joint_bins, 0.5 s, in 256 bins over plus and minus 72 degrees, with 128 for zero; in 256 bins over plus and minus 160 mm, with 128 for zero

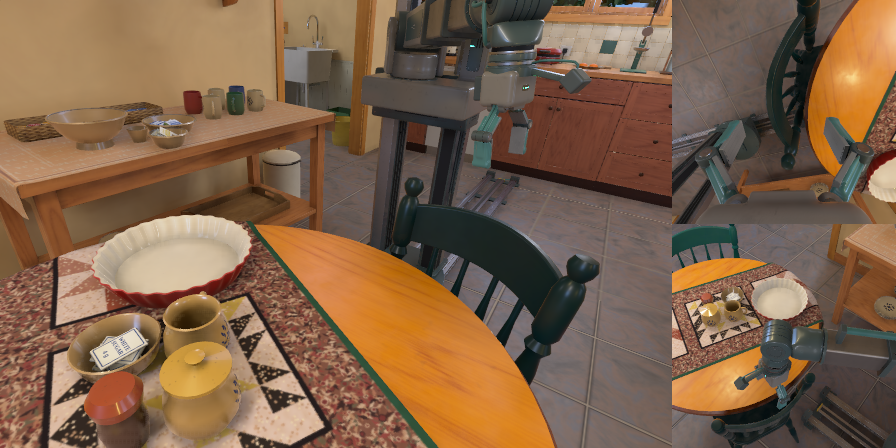R joints -34 95 133 118 6 -91 140, 637 426 972, 0 13 -99, 96 -26 -3, 96. Torso joints 647. Camera 1272 537 1155, -74 -49 -47, -57 82 4

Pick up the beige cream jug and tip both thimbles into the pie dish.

144 125 131 131 132 147 43 255 128
